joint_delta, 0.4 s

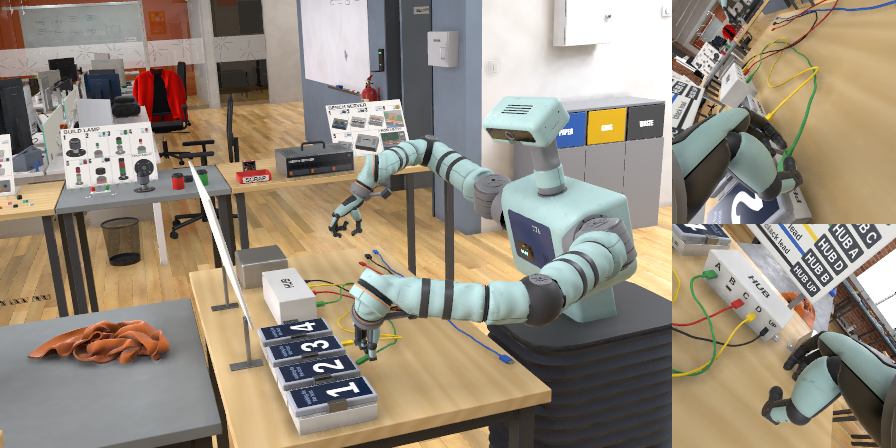R joints 92 104 -67 124 102 -74 71, 499 -328 131, 0 0 -100, 100 0 0, 15, tips 14 20 91, 14 59 92, 5 37 62. L joints 86 54 -56 62 145 -97 -37, 625 206 50, 0 0 -100, 0 100 0, 5, tips 14 -27 90, 15 -53 91, 5 -36 62. Torso joints 160. Base. Camera 1011 1408 696, -26 -93 -28, -96 28 -5

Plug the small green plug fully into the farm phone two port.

R500500500499500500500501t500500500i500500500m500500500 L507499497491515486519501t500500500i500500500m500500500
